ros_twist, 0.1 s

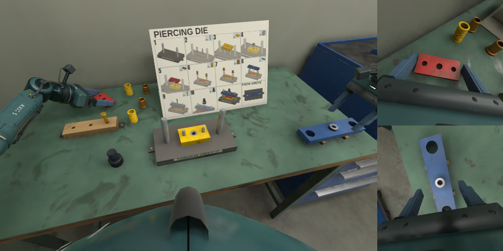R 493 -487 932, -6 24 -97, 97 23 0, 78. L 672 349 868, 60 -52 -61, -65 -76 0, 98. Base. Head 0 47. Camera 109 0 1306, 68 0 -73, 0 -100 0

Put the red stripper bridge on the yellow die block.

right_twist: {linear: {x: 0.000, y: 0.000, z: 0.000}, angular: {x: 0.00, y: 0.00, z: 0.00}}
right_gripper: {position: 0.078}
left_twist: {linear: {x: -0.015, y: -0.052, z: 0.107}, angular: {x: -0.01, y: 0.00, z: 0.22}}
left_gripper: {position: 0.058}
cmd_vel: {linear: {x: 0.000, y: 0.000}, angular: {z: 0.00}}
head: {pan: 0.00, tilt: 0.00}
